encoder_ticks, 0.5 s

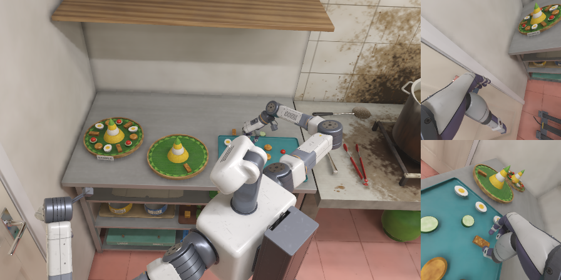R joints 69 94 -85 85 128 -57 -70, 431 -548 54, 0 0 -100, 69 72 0, 18, tips 15 24 124, 15 70 125, 6 44 74, -10 41 66, -21 39 59. L joints 43 68 -10 117 68 -96 29, 492 386 245, 0 0 -100, -100 0 0, 96, tips 15 12 123, 21 -106 124, 4 -106 125, -13 -107 122, -28 -104 102. Torso joints 627. Base. Camera -299 550 1268, 49 -54 -68, -72 -70 4
2838,3118,1085,3020,3509,1396,1248,18,15,24,124,15,70,125,6,44,74,-10,41,66,-21,39,59,2533,2819,1932,3378,2826,951,2376,96,15,12,123,21,-106,124,4,-106,125,-13,-107,122,-28,-104,102,627,0,0,2048

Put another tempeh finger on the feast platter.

2808,3097,1057,2993,3545,1427,1196,18,15,24,124,15,70,125,6,43,73,-10,41,66,-21,39,59,2533,2819,1932,3378,2826,951,2376,96,15,12,123,21,-106,124,4,-106,125,-13,-107,122,-28,-104,102,627,0,0,2048
